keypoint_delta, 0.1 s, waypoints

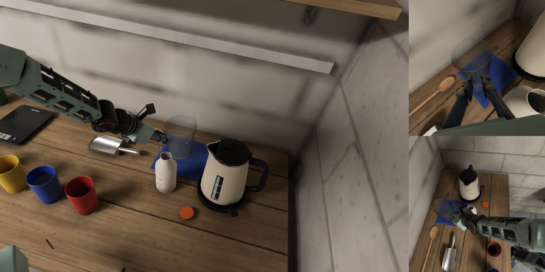R -82 632 653, 51 70 50, 71 -1 -70, 21. Camera 764, 7 68 73, 99 -10 0

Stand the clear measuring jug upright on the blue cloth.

R501499500513498487485499516
